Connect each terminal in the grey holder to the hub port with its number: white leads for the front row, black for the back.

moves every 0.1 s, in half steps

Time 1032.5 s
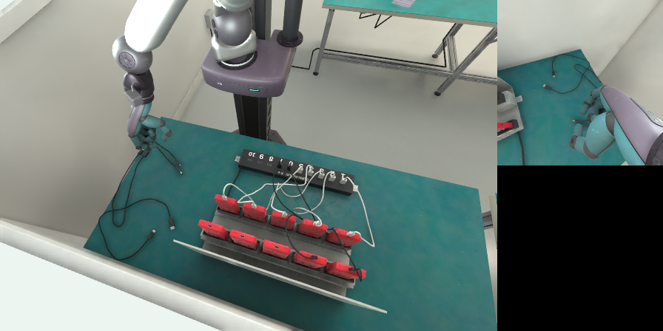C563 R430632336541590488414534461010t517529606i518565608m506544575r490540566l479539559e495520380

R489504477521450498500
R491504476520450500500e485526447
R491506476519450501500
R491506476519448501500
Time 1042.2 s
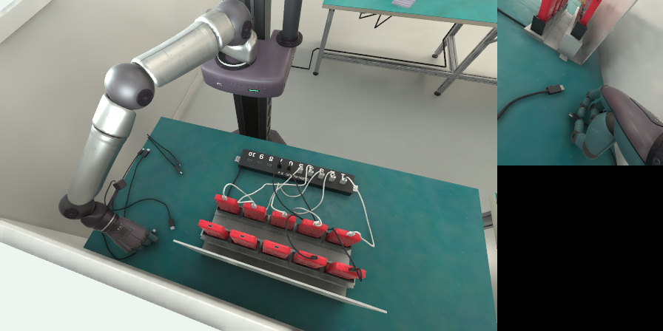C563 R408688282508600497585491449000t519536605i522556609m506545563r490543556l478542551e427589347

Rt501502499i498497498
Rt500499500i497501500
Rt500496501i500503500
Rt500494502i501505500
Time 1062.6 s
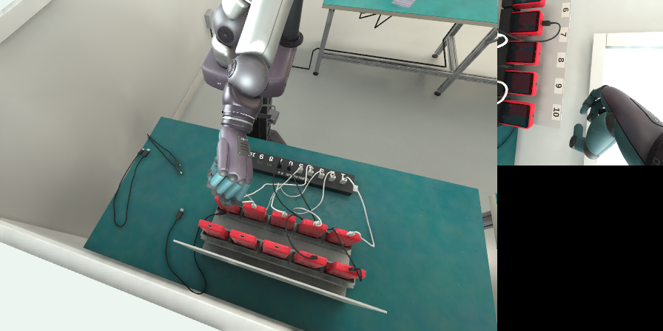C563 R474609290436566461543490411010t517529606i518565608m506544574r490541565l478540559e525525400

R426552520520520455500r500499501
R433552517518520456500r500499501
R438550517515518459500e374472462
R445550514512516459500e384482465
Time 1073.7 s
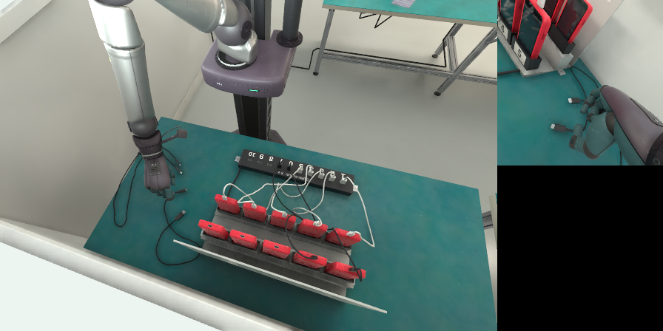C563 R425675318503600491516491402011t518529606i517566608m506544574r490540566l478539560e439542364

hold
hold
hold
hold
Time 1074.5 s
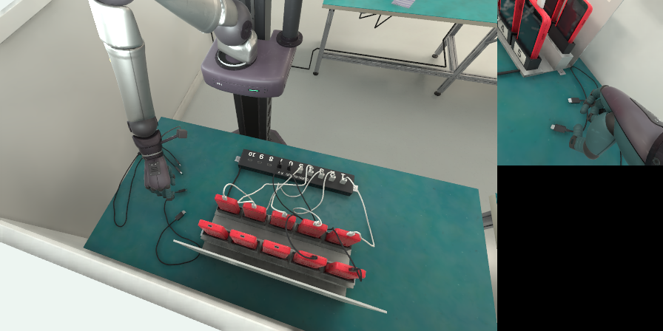C563 R425675318503600491516491402011t518529606i517566608m506544574r490540566l478539560e439542364

hold
hold
hold
R499508504490494497500
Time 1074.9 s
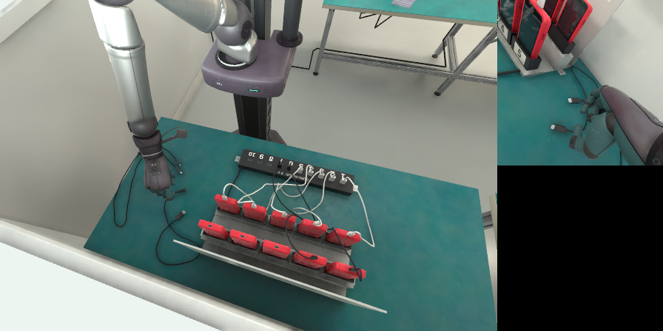C563 R425675318503600491516491402011t518529606i517566608m506544574r490540566l478539560e439542364

R496516505478490496500
R494526508469486495500
R491530508464484491500
R491532508464484491500
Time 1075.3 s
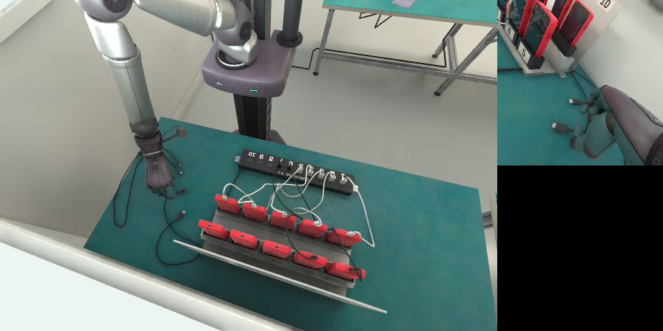C563 R425679318507597477522476405011t518529606i517566608m506544574r490540566l478539560e432549364

R493532510466484490500
R496522509473488493500
R498514506
R500504503
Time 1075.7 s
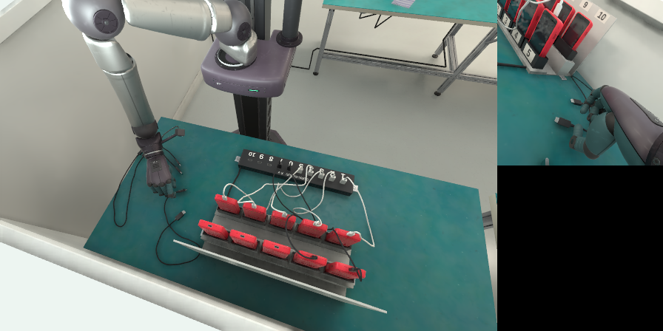C563 R424682319512593465527463411011t518529606i517566608m506544574r490540566l478539560e422558365

hold
hold
hold
R516506505514498505500
R530512510528496509500
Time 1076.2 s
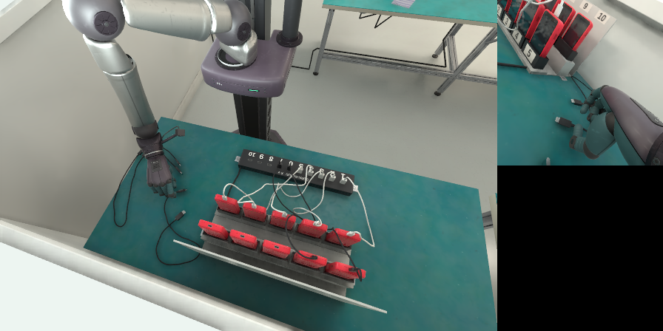C563 R424682319512593465527463411011t518529606i517566608m506544574r490540566l478539560e422558365

R531518508539494514500
R522518507542494514500
R509516504535496513500
R501512506527498510500
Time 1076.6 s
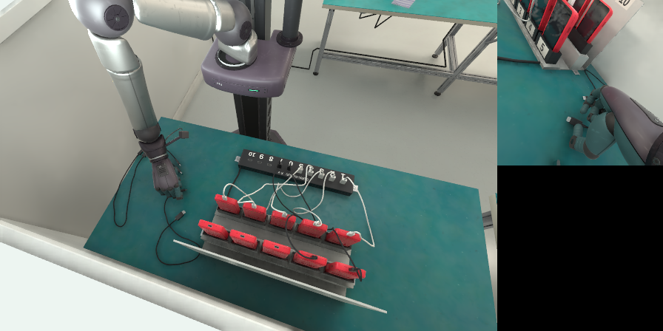C563 R428685321507599485531483407011t518529606i517566608m506544574r490540566l478539560e431554360

R497506510
R495504516
R495500521
R493500522
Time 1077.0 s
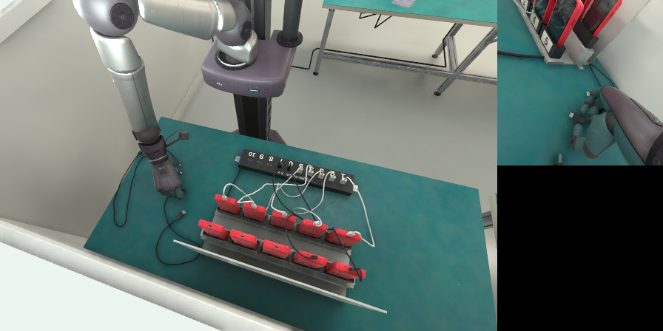C563 R427686323504600492532491406011t518529606i517566608m506544574r490540566l478539560e433553359

R493498522
R493496522
R495488516
R496480509
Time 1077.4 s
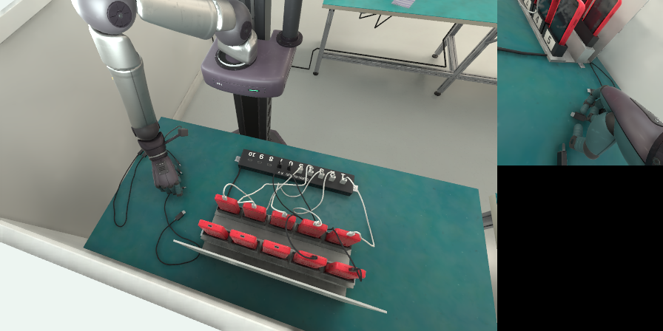C563 R426686326504600492532491406011t518529606i517566608m506544574r490540566l478539560e432552360

R485472494
R472470484
R472476484
hold
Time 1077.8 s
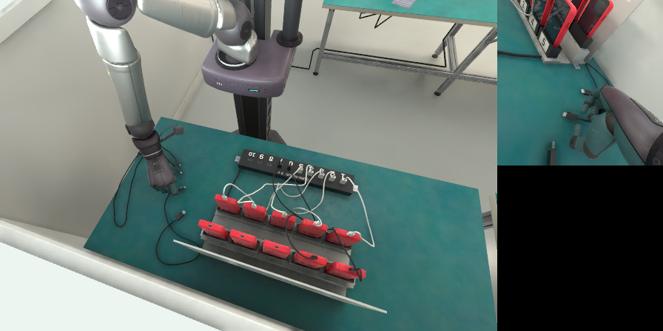C563 R423682324504600492532491406011t518529606i517566608m506544574r490540566l478539560e433550362

hold
hold
hold
hold
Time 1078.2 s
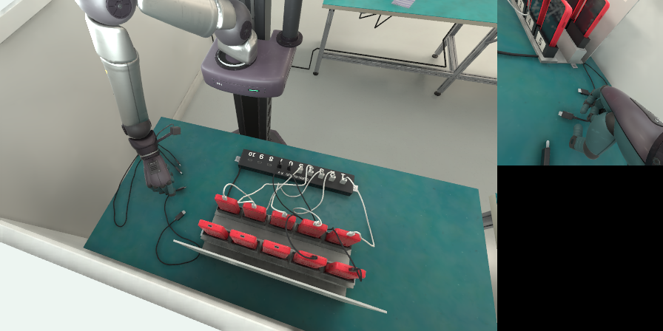C563 R422681324504600492532491406011t518529606i517566608m506544574r490540566l478539560e433549362

R503500500490494497500
R504502501478488496500
R507504500469484495500
R509506502464482491500
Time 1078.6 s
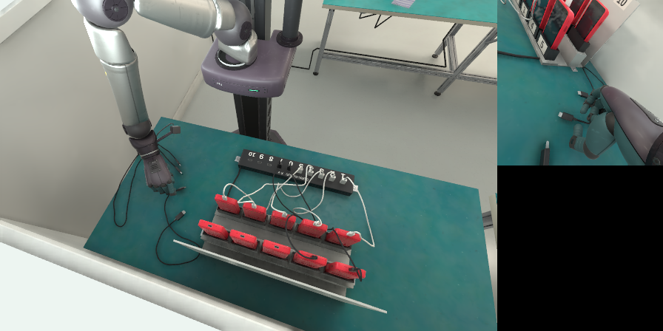C563 R423682323506599485536483408011t518529606i517566608m506544574r490540566l478539560e430551363

R509506502463482490500
R507506500461482489500
R507506500462482487500
R507506500464482488500
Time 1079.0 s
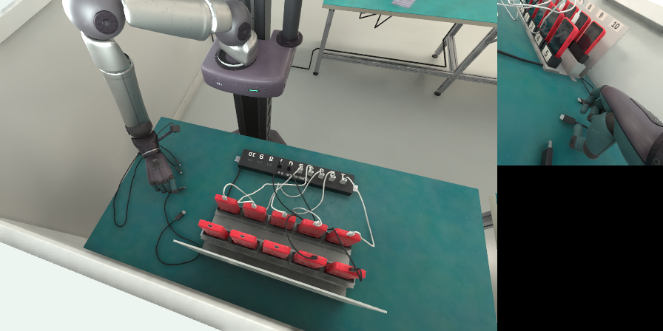C563 R424682322514593467543464417011t518529606i517566608m506544574r490540566l478539560e421559366

R504504501474488491500
R503502502
hold
hold
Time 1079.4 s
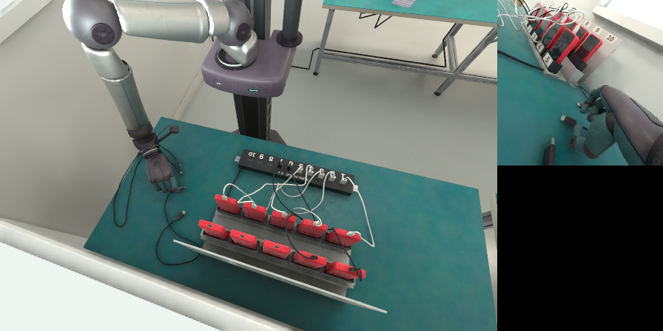C563 R425683322519589458546454424011t518529606i517566608m506544574r490540566l478539560e417564367

hold
R506508502500504503500
R510516503502508504500t500503499i500497499m500500499r500500499l501500499
R513522502504508505500t500501500i500499500m499500500r501500500l501500500
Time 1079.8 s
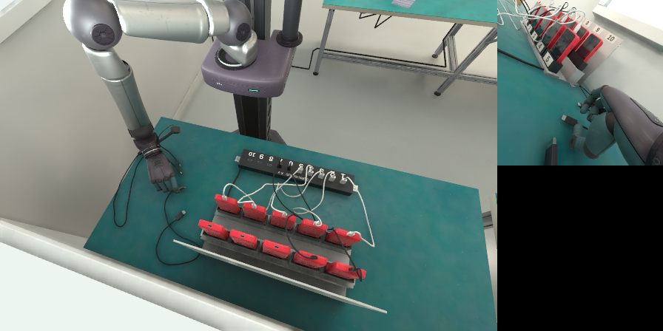C563 R425684322518589458545454423010t518529606i517565607m506544574r490540566l479539560e417565367

R511522498m500500501r500500501
Rt500499501m500500501r500500501
hold
Rt501504500i501495500
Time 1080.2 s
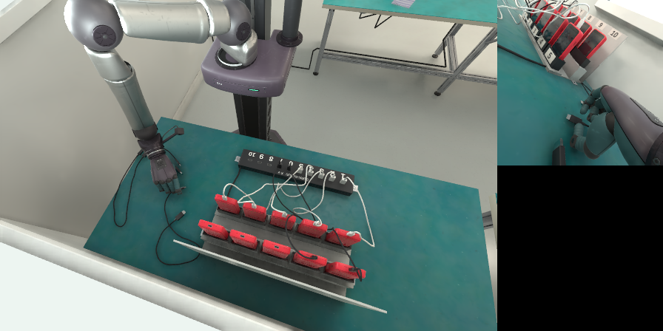C563 R426686322515590459544456421009t517530606i518565608m506543574r490540566l479539560e417565366

R503508500
Ri501495500
Rt500504500i500495500
Ri500495500
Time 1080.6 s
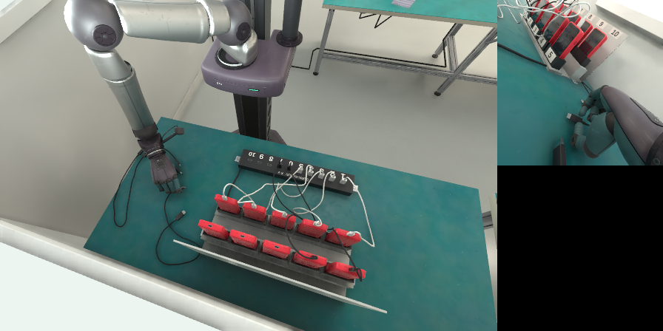C563 R426686322515590459544457421004t517532606i519559608m506543574r490540566l479539560e417565366

Rt500499500i500495500
Ri501495500
Ri501495500
Rt501502500i500498499m500500499r500500499l500500499
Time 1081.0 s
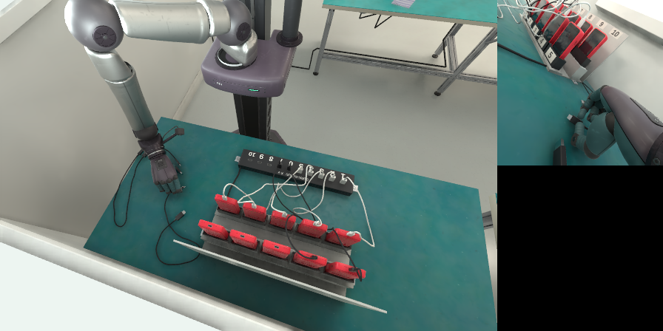C563 R426686322515590459544457421001t517533606i519553608m506543574r490540566l479539560e417565366

Rt501504499i500498498m500500497r500500497l500500497
Rt501505499
Rt501504499i501497498m500500497r500500497l501500497
Rm500500497r500500497l501501497
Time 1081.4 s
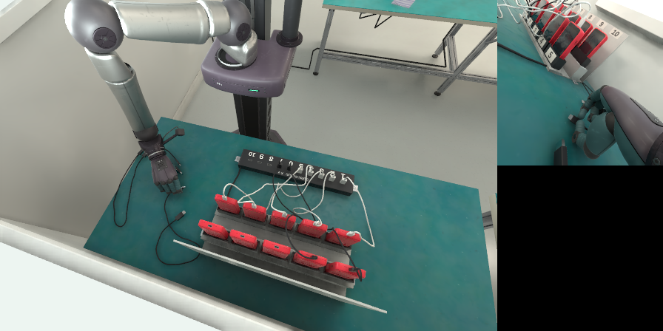C563 R427687322516590459544456421000t517536605i519553607m506544571r490540563l479539557e417566366

Rt501502500m500500497r500500497
Rm500500497r500500497l500500498
Rm500500497r500501497l500501498
Rt500501500m500500497
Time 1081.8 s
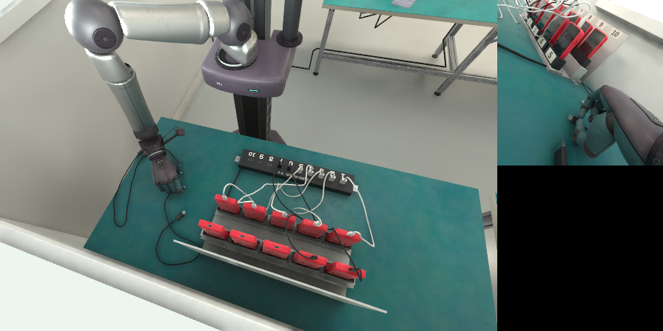C563 R427687321516590458544456422000t518538604i520553607m506544567r490540559l479540554e417566366

Rl500501499
Ri500496499m500501498r499501499
R500502503507498500500
R499502502522496501500r500501499
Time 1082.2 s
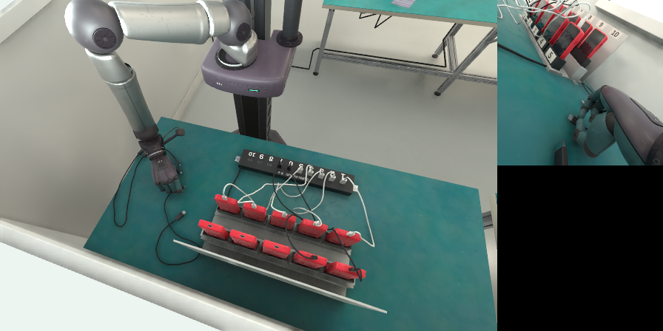C563 R427687321516590459544456422000t518539604i519552608m506544565r490541558l479541553e417566366

R500506500535496506500r500501499
R500508500542496511500
R502510501541498515500
R500510503535500516500
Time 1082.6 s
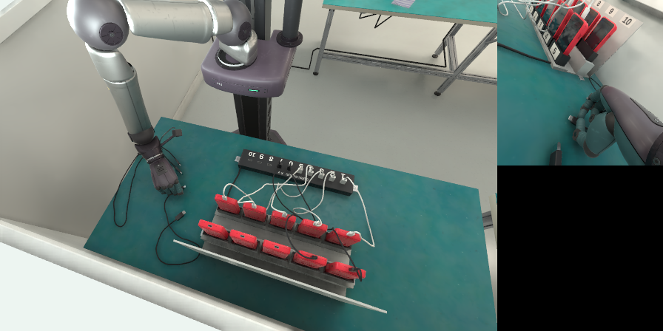C563 R427688322513596476547473416000t518539604i519553608m506545564r490542557l479541552e424561361

R502506504528498516500t500501501i501495498
R508504506524494515500
R516502509517490510500i501495497
R524502511511484508500i501495497
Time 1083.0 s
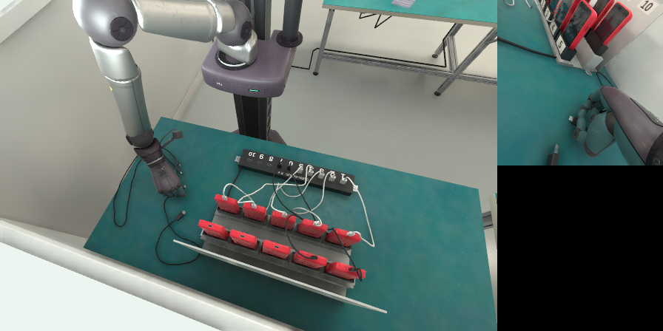C563 R428688322506599489551488415000t517540604i519552608m506545564r490542557l479541552e432557357

R532502514506478505500
R538502516503474502500
R541502518500472500500
R543502519500472500500t501501501
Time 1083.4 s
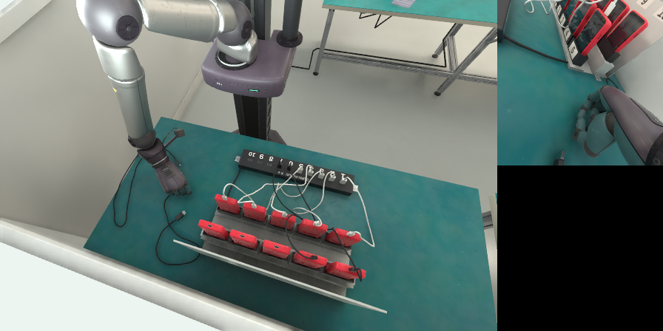C563 R432688324505600493560491421000t517540604i519551608m506545564r490542557l479541552e435556356

R541502522500472500500i501496498
R539498524500472500500
R535498526500472500500
R529498521500476500500t500502500
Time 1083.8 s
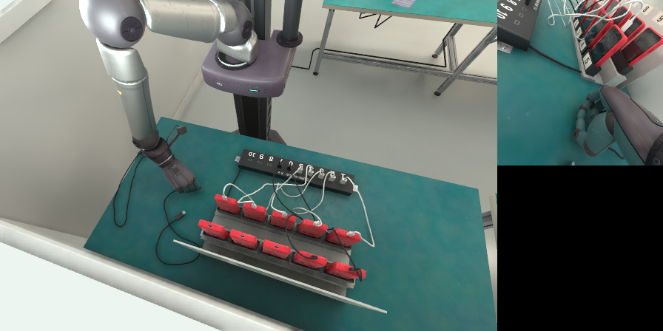C563 R439689327506600493571491431000t518540605i520550608m506545564r490542557l479541552e436555355

R518500516
Rt500501500i499498498
Rm500500502r500500501l500500501
Rr500499502
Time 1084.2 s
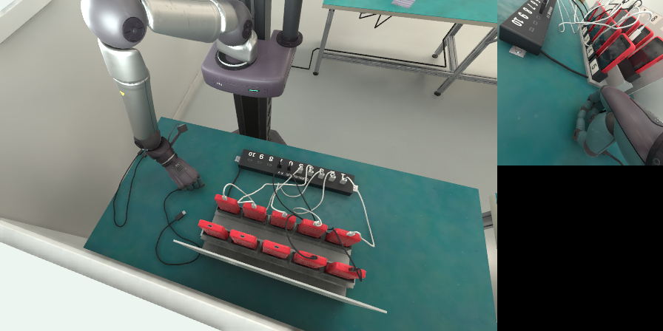C563 R441689329507600494576491435000t517540605i519551608m506545565r490542558l479541553e437555354

Rm500499503l500499502
Ri501498499r500500502
Rr500500501
hold
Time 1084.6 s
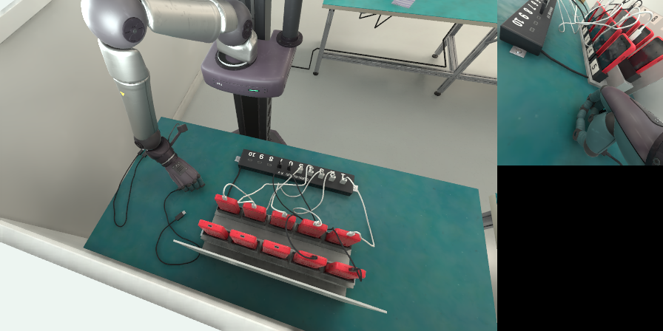C563 R441689329507600494576491435000t517540605i520551608m507544568r490541560l478540555e437555354

hold
Ri500498498
hold
hold
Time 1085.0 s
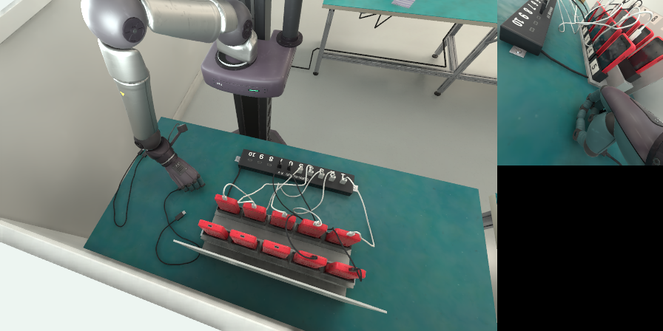C563 R441689329507600494576491435000t517540605i520551608m507544568r490541560l478540555e437555354

hold
hold
hold
hold
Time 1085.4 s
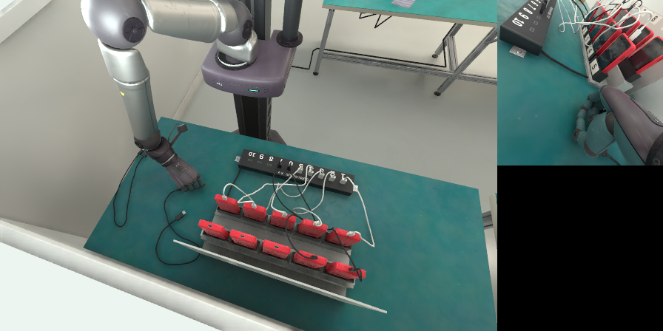C563 R441689329507600494576491435000t517540605i520551608m507544568r490541560l478540555e437555354

R486472495500512500500t501500500
R471450486500526500500t500497500i499502499m500500502r500500502l501500501
R448440476501538498500t500492502i499509500m500500505r500499503l501499503
R431448469501544498500t500490502i498514500m500500505r500498504l501499504
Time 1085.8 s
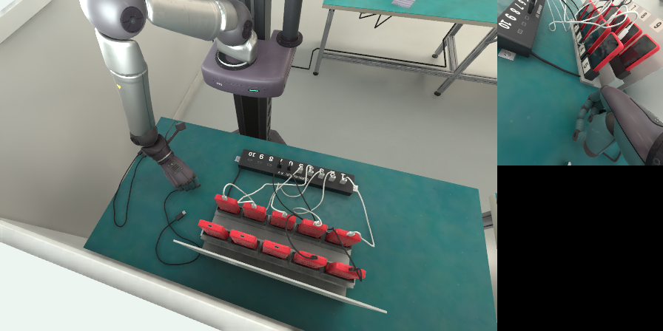C563 R437684327506600494569491428000t517537606i519554607m507543570r490541562l479540556e438551356

R422470465502546497500t500491502m500500504l500500504
R423488463501544498500t500496500r500500502l500500502
R443498473501532498500
R466500485500520500500r500501501
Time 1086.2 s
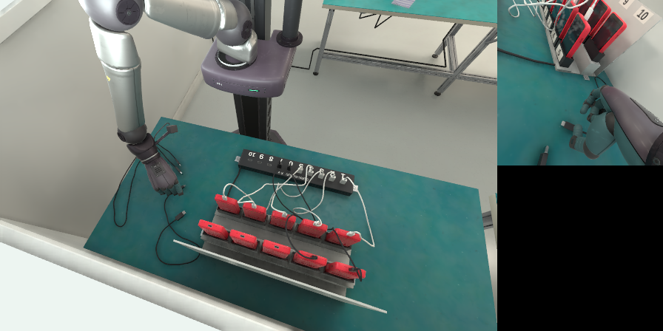C563 R426680322506600493551491415010t517529607i517565608m507543574r490540565l479539559e437550358

hold
Rr500500501
R499500502
hold
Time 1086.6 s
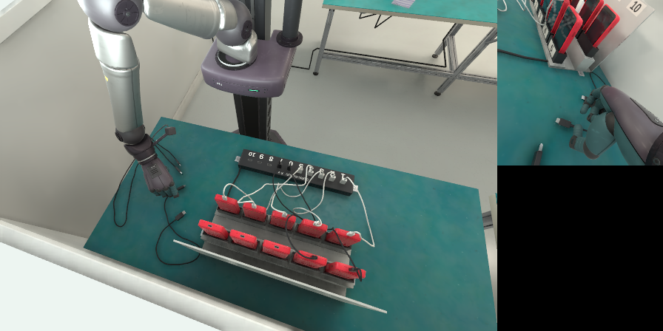C563 R424680321506600493548491413011t517529607i517565608m507543574r490540566l479539559e436550358

R500500503497498500500
R504504505488494499500
R504508508475490497500
R507514510466488495500
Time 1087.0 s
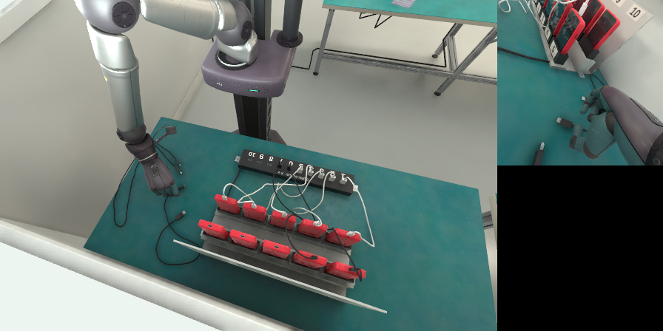C563 R425681321507599487551485415011t517529607i517565608m507543574r490540566l479539559e434551359

R506518512462488494500
R507526510465488494500
R506530509472492494500
R505532506
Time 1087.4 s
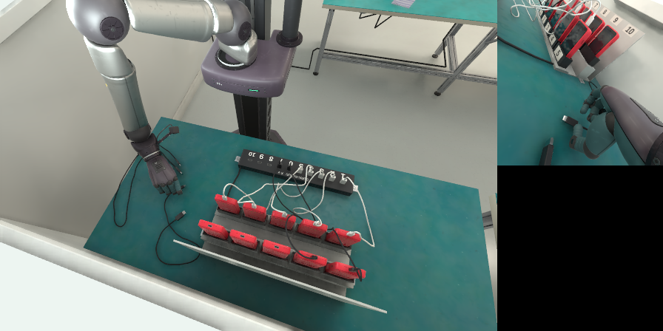C563 R426685322511595471554470422011t517529607i517565608m507543574r490540566l479539559e425558362

R504530505
R503522502496498499500
hold
R502510501t500505500i500495500
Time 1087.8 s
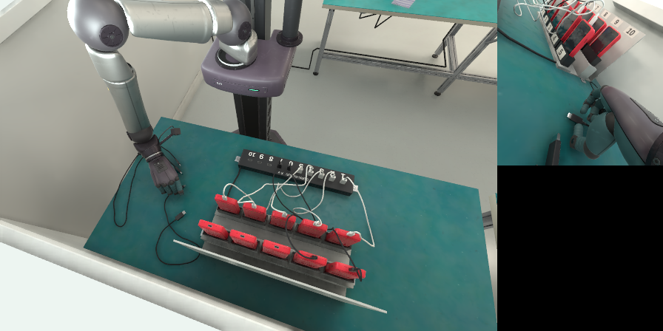C563 R426687322511594468555468423010t517530606i517565608m507543574r490540566l479539559e423562362

hold
Ri500495500
Ri500495500
Rt500503500i500495500
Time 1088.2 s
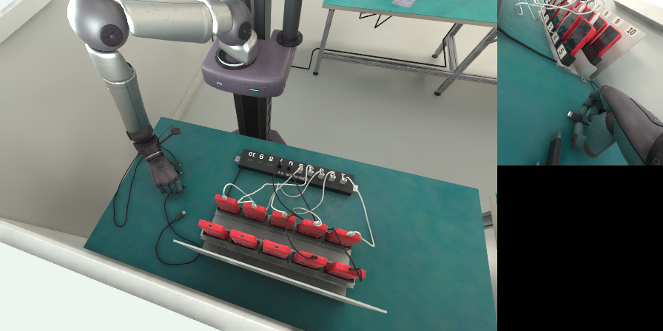C563 R426687323511594469555468423004t517532607i518559608m507543574r490540566l479539559e423562362

Rt500503500i501495500
Rt500499500i501495500
Rt500501499i500499499
Rt500503498i500498498m500500499r500500499l500500499
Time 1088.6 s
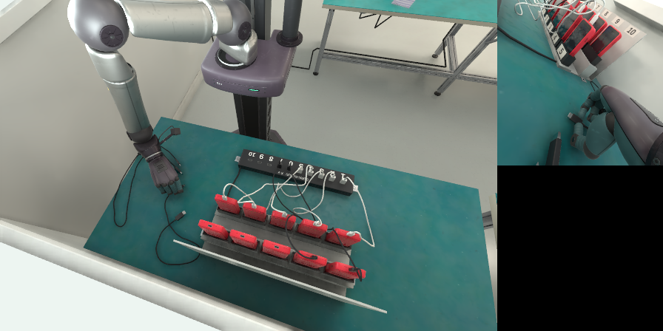C563 R426687323511594469555468423003t517532607i519556608m507543574r490540566l479539559e423562362

Rt501506497i501497497m500500497r500500497l501500497
Ri501496498
Ri501495498m500500497r500500497l501501497
Rm500500497r500500497l501500497
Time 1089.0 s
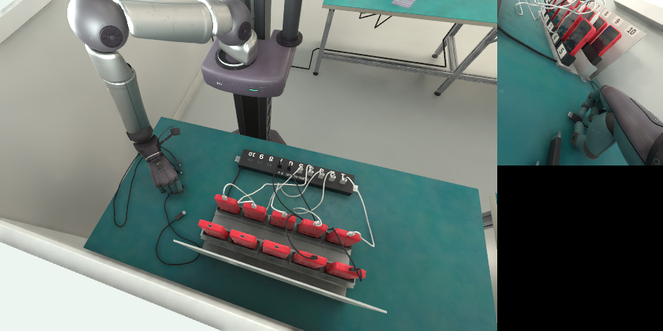C563 R425687323511594469555468423002t517533607i519557608m507543570r490540562l479540556e423563362

Rm500500497r500500497l500500498
Ri501494497m500500497r500500497l500500498
hold
Rm500500497r500501497l500501498
R504506498501500498500m500500497l500501498
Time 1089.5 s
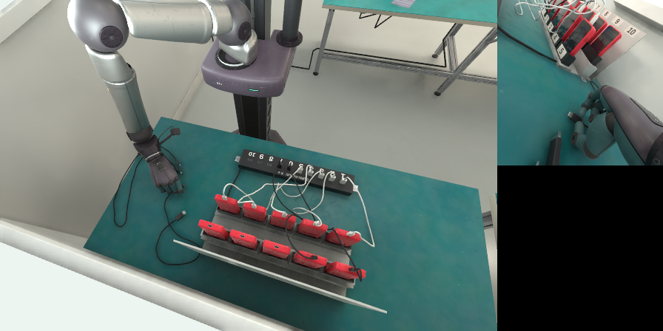C563 R425687323511594469555468423002t518533607i519557608m507544566r491540559l479540553e423563362

R504506498512498497500i501493496m500500497
R501508498525494496500m500501498r499501499l500501499
R501508498532494501500t501505498l500501499
R502510501531496508500
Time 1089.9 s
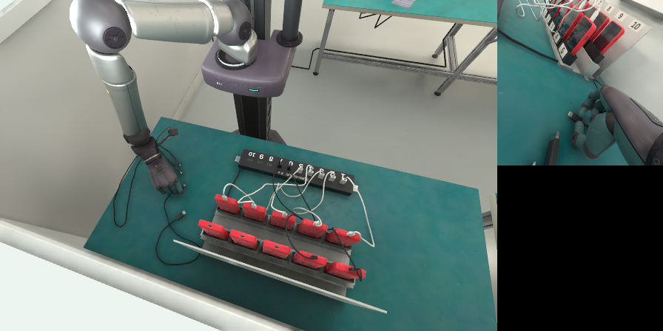C563 R426688323513597478557474422002t518534606i519557609m507544563r490541557l478541551e426562359

R502510501528500513500t500504499r500501499
R500510503524500515500
hold
R499506504511500508500
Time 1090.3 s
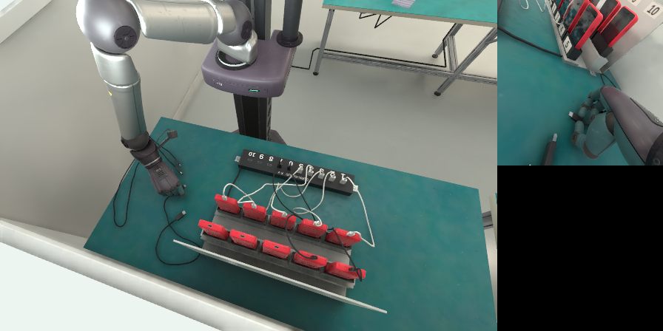C563 R426689323507599490558488420002t517534606i519557608m507545563r490542556l478541551e432559355

hold
hold
hold
hold
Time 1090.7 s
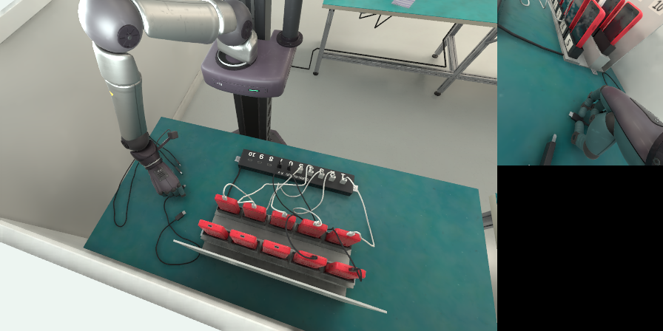C563 R426689323505600493558491419002t518534606i519557608m507545563r490542556l478541551e433558355

Rt501506498i502489494r500501500
Rt501509496i502487492
hold
R499504504
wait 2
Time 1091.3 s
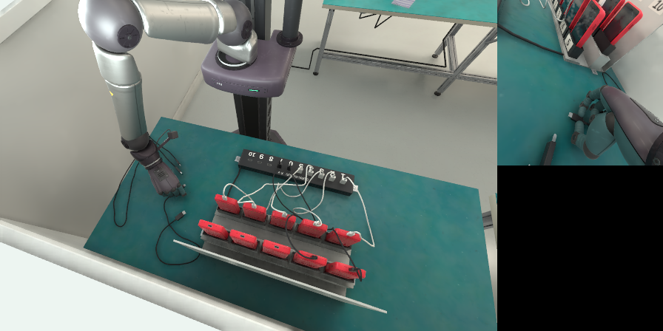C563 R426689323505600493558491419001t517534606i520557608m507545563r490543556l478541551e433558355

R499494504
R499484504
R499474504
R500466503
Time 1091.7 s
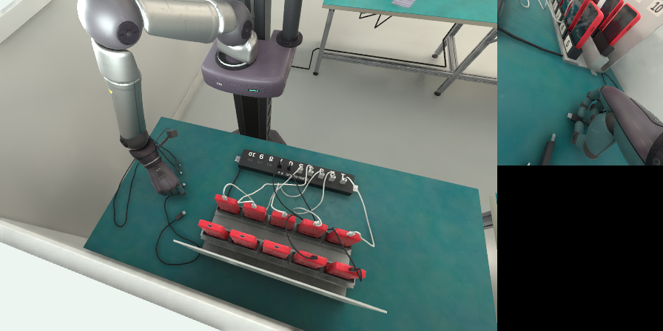C563 R425687323505600493558492419001t517534606i520556608m507545563r490543556l478541551e434557355

R500460503
R500460500
R502468501
hold
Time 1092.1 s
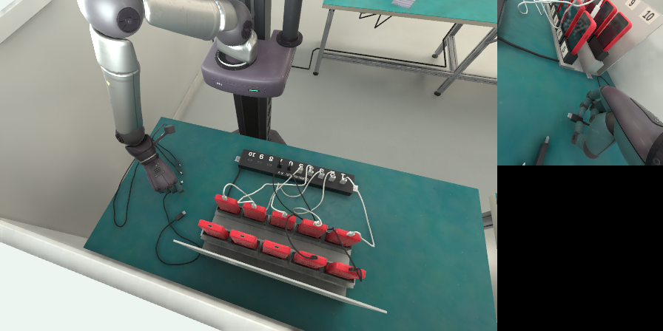C563 R425682323505600493558492419001t517534606i520556608m507545563r490543556l478541551e436552357

hold
hold
R499498502t502510495i501487491
hold
